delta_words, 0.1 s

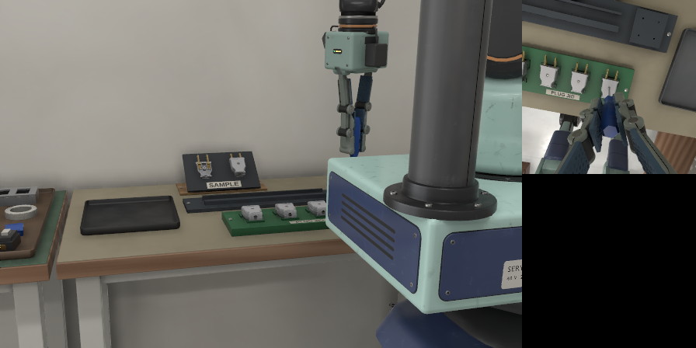R 160 189 979, 1 100 2, 75 -2 66, 16. Base. Camera 1179, 0 25 97, 100 -1 0

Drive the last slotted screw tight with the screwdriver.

R left 1 near 2 ccw 30 close 16
